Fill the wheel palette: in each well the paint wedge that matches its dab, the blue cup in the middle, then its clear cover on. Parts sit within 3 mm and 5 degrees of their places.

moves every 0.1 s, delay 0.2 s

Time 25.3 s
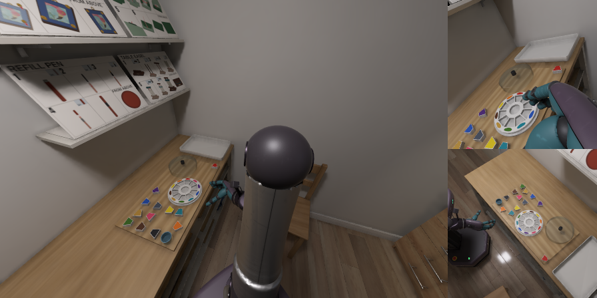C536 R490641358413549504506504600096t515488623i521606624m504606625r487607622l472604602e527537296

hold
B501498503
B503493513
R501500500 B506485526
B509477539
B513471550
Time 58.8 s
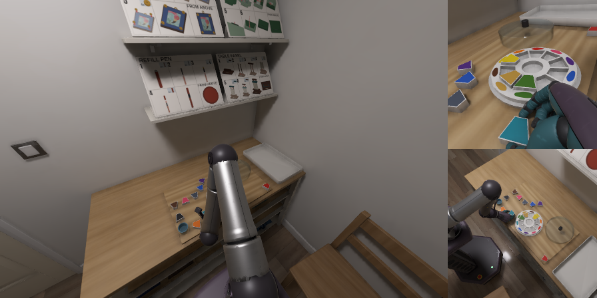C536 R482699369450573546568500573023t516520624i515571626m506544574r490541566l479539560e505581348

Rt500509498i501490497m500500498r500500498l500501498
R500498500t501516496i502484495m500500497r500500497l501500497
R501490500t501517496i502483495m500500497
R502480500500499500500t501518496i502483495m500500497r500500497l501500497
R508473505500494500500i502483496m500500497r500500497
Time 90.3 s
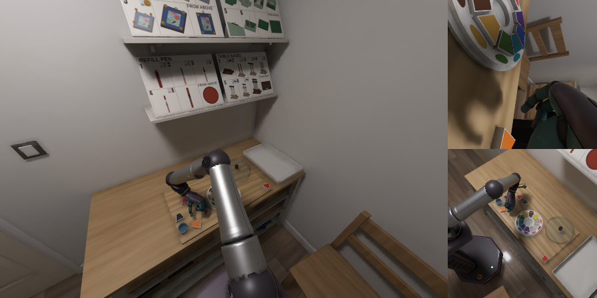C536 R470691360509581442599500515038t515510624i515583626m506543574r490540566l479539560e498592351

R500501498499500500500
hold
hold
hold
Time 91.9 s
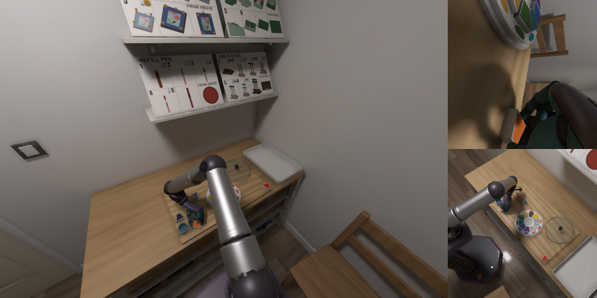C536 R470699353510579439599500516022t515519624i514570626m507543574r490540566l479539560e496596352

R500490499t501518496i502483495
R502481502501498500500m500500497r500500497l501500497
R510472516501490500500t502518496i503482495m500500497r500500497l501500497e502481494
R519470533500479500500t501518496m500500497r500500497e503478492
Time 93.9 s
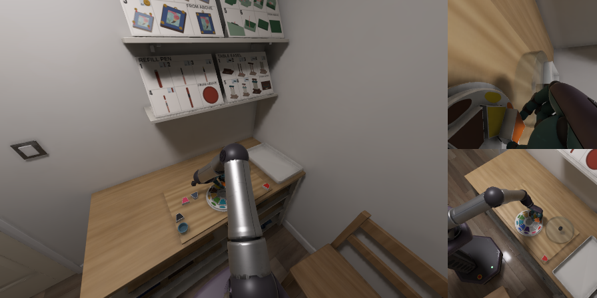C536 R505692417561579496507500600021t515521624i515569625m507545563r490543556l478542551e515582350

hold
R500500500500499500500
hold
R500502500500498500500
R500503500
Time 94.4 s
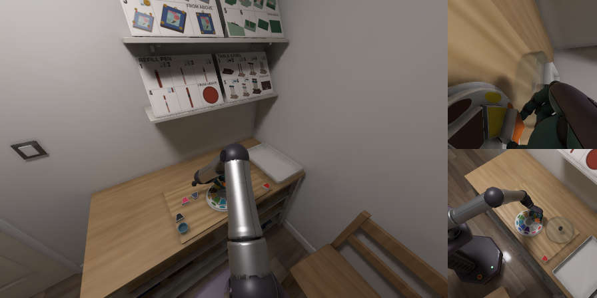C536 R505692417561579496506500600021t515521624i515569625m507545563r490543556l478542551e515582350

R500505500
R500506500
R500506499
R500506499
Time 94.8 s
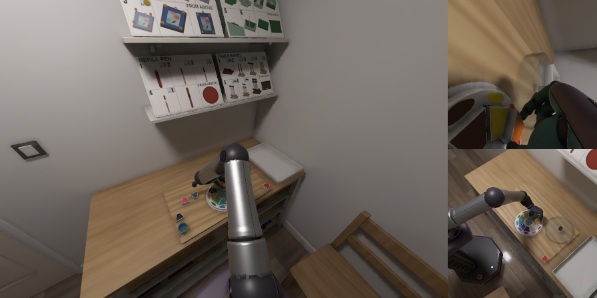C536 R505694417561579497504500600021t515520624i515569625m507545563r490543556l478542551e515583351

R500505499
hold
hold
hold
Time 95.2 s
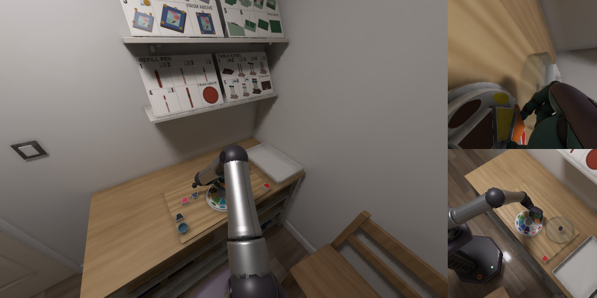C536 R505696417561579497505500600021t515520624i515569625m507545563r490543556l478542551e515584351

Rt501514497i502487497
R500498499t500505499i500496499
Rt500499500i500501500
R500496499t500497500i500503500
R497489498501500501500t500495500i500504500
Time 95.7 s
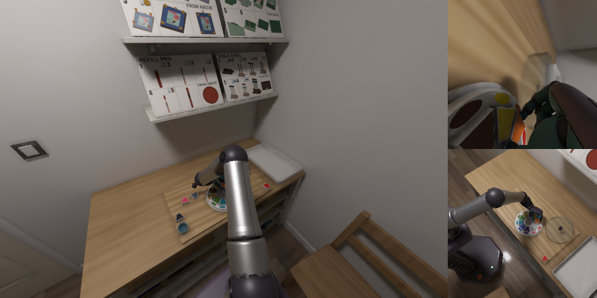C536 R505696417561579497505500600023t515520624i515570625m507545563r490543556l478542551e515584351

R491482495501498502500t500488500i500513500m500499505r500500503l500499504
R472481486500494506500t500492500i500511500m500498507r500499504l500499503
R453485476500489510500t500496500m500499508r500498507l501498506
R436491468499485514500m500500506r500499504l500499503
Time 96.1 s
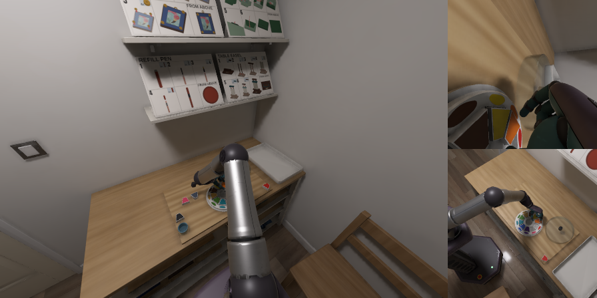C536 R502691416560580499502500600037t515510624i515581626m507544567r490542558l478541553e515580349

R429495465499483515500m500500505r500501503l500500503
R426497464498483516500r500500502l500500502
R426498464497483516500
R426498464496483516500e491496496
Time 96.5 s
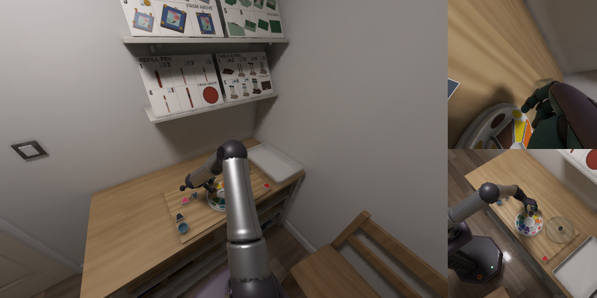C536 R480690406546589507485500599038t515510624i515583625m507543574r490542563l478540557e512575346

R429498465496484516500r500500502l500500501e493500499
R436500468496485514500r500500502e494503501
R445501473496487512500r500499501
R461504481497490509500r500499501
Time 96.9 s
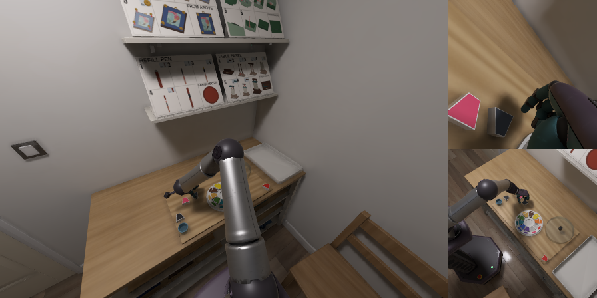C536 R456690395528595510467500594038t515510624i515583625m507543574r490541565l478540559e509574345

R475505488498494506500l501499501
R488504494
R495502497499498502500
hold
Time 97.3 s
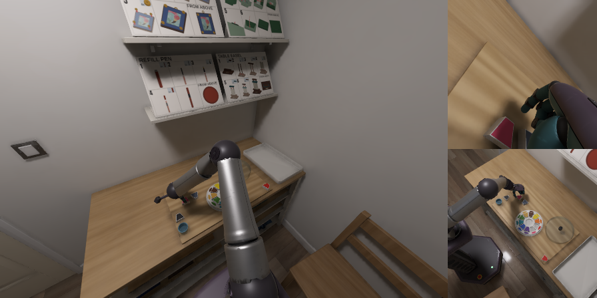C536 R444691389520598509459500591038t515510624i515583625m507543574r490540566l479539560e507576345

hold
R501500499500500500500
hold
hold
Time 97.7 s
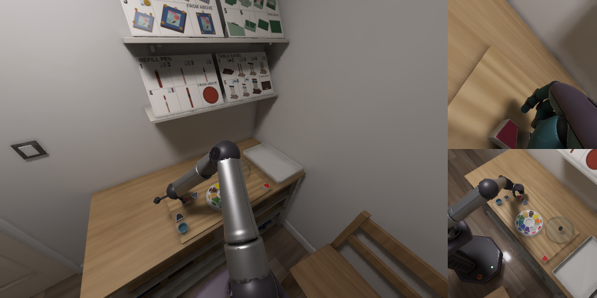C536 R444692389519598509458500591038t515510624i515583625m507543574r490540566l479539560e507576345

R502503500t500505500i500495500
R503508501
R504513501t500505500i500495500
R505516502t500504500i500495500
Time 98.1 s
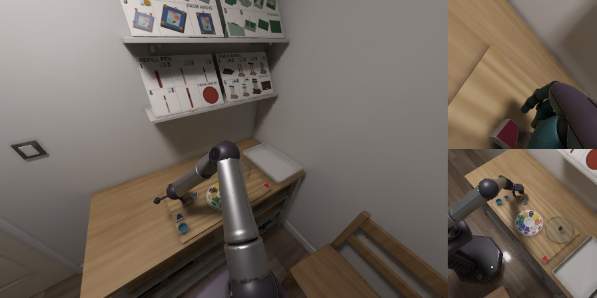C536 R444693389519598509458500591033t515514624i515579625m507543574r490540566l479539560e507576346

R504515501t500503500i500495500
R503511500t500503500i500495500
R502506500t500504500i500495500
Rt500504500i500495500
